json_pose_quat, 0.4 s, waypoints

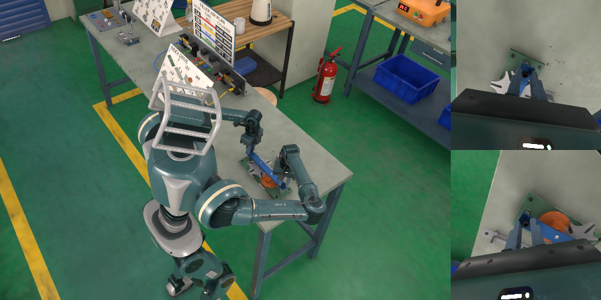R 460 -109 81, 0 0 -100, -67 74 0, 19. L 460 135 80, -1 1 -100, 98 20 -1, 19. Base. Camera -381 -817 1467, 40 54 -74, 82 -58 1
{"right": {"position": [0.460, -0.109, 0.081], "rotation": [0.001, -0.359, 0.933, 0.001], "gripper": 0.019}, "left": {"position": [0.460, 0.135, 0.080], "rotation": [0.006, -0.633, -0.774, -0.001], "gripper": 0.019}, "base": [0.000, 0.000, 0.000]}

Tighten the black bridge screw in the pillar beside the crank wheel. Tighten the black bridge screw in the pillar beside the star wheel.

{"right": {"position": [0.459, -0.110, 0.081], "rotation": [0.001, -0.379, 0.925, 0.001], "gripper": 0.000}, "left": {"rotation": [0.005, -0.617, -0.787, -0.001], "gripper": 0.000}}
